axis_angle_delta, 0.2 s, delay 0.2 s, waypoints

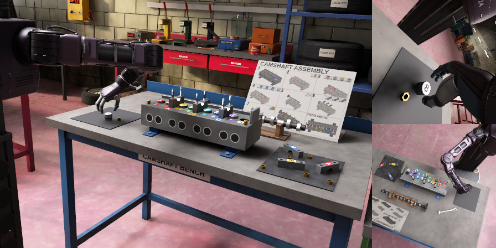R 445 -106 46, 18 29 -94, -84 54 0, 46, tips 13 10 104, 20 69 105, 5 69 105, -8 34 55, -18 33 50. Base. Camera -723 -892 445, 89 34 -31, 37 -93 5

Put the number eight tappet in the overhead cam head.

position: 0.1 0.0 -1.9; rotation: 0.03 -0.10 0.99 0.6; gripper: 3.2; thumb: 0.0 0.7 0.0; index: 0.0 -0.8 0.0; middle: 0.0 -0.8 0.0; ring: 0.0 0.0 0.0; little: 0.1 0.0 -0.2
base: 0.0 0.0 0.0
